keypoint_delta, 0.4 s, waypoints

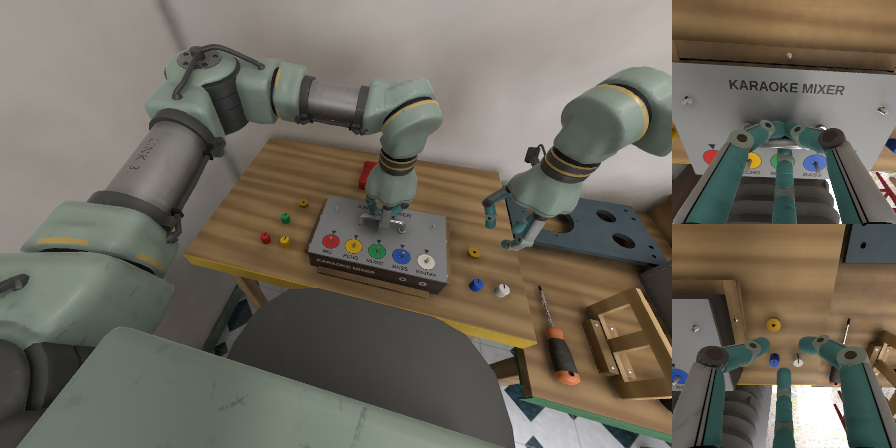R 333 386 284, 0 100 0, 72 0 -70, 38, tips 0 -27 147, 24 14 147, -24 14 147. L 101 414 333, 0 100 0, 95 0 32, 0, tips 0 7 146, 5 -2 146, -6 -3 145. Base. Camera 494, 0 79 61, 100 0 0

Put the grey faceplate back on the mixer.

R500500500503500497497500503t500500500i500500500m500500500 L500500500532501510469500489t500519500i518490501m484490501 B500500500
